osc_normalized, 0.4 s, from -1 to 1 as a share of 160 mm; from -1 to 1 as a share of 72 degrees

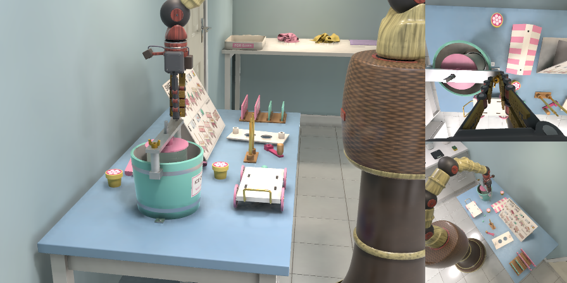R 715 169 246, 1 0 -100, -5 -100 0, 14. Base. Camera 543 1639 662, 4 -94 -33, -100 -5 0

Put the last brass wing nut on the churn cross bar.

[0.021, -0.001, 0.003, 0.000, 0.000, 0.000, 1.00, 0.000, 0.000, 0.000]
